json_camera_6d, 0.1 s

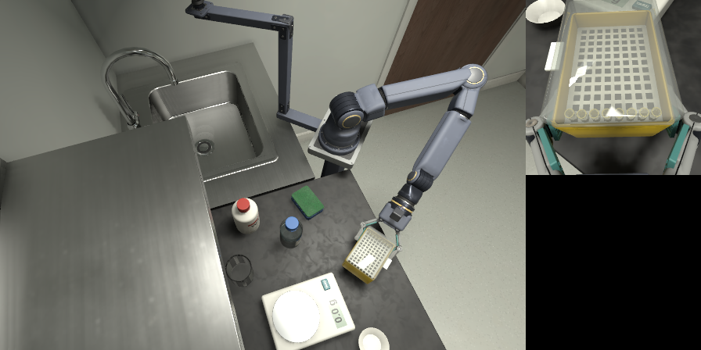R 308 207 850, -52 85 14, -78 -53 34, 84. Camera 910, -4 -49 -87
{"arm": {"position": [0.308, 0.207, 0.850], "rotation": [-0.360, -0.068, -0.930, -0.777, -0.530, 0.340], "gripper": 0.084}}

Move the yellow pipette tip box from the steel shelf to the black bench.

{"arm": {"position": [0.309, 0.218, 0.867], "rotation": [-0.362, -0.064, -0.930, -0.778, -0.529, 0.339], "gripper": 0.079}}
